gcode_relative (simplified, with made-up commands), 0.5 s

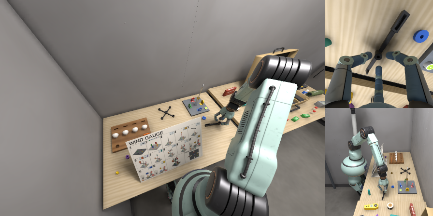R 350 -371 50, 0 0 -100, 99 -12 0, 38, tips 0 -27 147, 24 14 147, -24 13 147. Base. Camera 43 190 771, 60 -17 -78, -27 -96 0

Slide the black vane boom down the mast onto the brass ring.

G91 G1 X-0.8 Y-2.2 Z-19.4 A0.0 B0.0 C-0.5 S37.9
